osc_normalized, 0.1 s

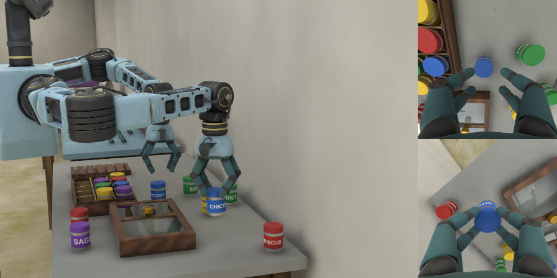R 393 -458 142, 0 -1 -100, -70 72 -1, 26, tips 19 -20 130, 19 22 131, -19 21 130, -19 -20 131. L 421 -61 109, -1 0 -100, 98 -21 -1, 42, tips 19 29 131, 19 -29 131, -19 -29 131, -19 29 131. Base. Camera -191 -1530 502, 46 87 -19, 88 -47 -1

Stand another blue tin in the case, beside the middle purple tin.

[-0.038, 0.141, -0.003, 0.009, 0.012, 0.051, 0.81, 0.000, 0.000, 0.000, 0.000, 0.000, 0.000, 0.000, 0.000, 0.000, 0.000, 0.000, 0.000, 0.134, 0.021, -0.014, 0.000, 0.000, 0.000, 0.24, 0.000, 0.000, 0.000, 0.000, 0.000, 0.000, 0.000, 0.000, 0.000, 0.000, 0.000, 0.000, 0.000, 0.000, 0.000]
